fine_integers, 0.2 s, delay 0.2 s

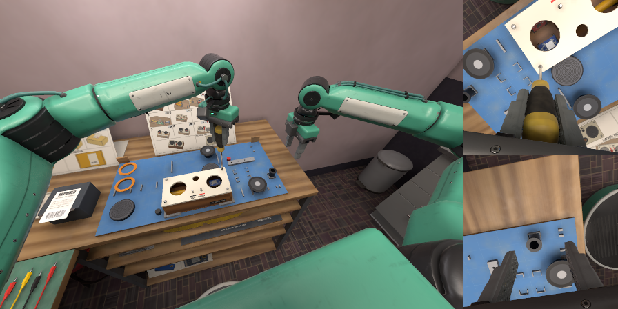R 475 -377 180, 0 0 -100, -100 8 0, 55. L 546 -125 236, -1 1 -100, 73 68 0, 29. Base. Camera 131 -29 576, 68 -23 -70, -32 -95 0
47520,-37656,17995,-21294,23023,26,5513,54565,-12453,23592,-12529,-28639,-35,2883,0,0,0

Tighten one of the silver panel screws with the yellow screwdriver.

47567,-37649,17980,-21295,23026,33,5513,54619,-12435,22995,-15320,-27226,-193,46,-1,1,2
